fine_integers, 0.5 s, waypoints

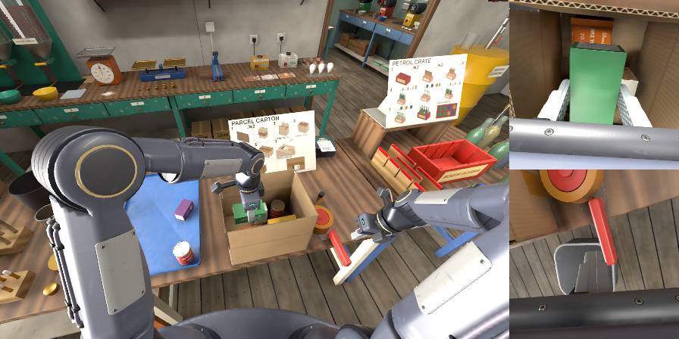R 372 -326 973, 17 26 -95, 0 -96 -26, 0. L 435 17 1029, 1 -1 -100, 98 22 1, 55. Base. Head 0 45. Camera 54 -2 1593, 71 0 -71, 0 -100 0
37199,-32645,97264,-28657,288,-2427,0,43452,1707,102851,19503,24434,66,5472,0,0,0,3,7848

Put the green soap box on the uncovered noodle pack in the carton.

37245,-32633,97247,-28665,294,-2442,0,42581,2410,89904,19501,24452,42,4880,1,2,1,-5,7847
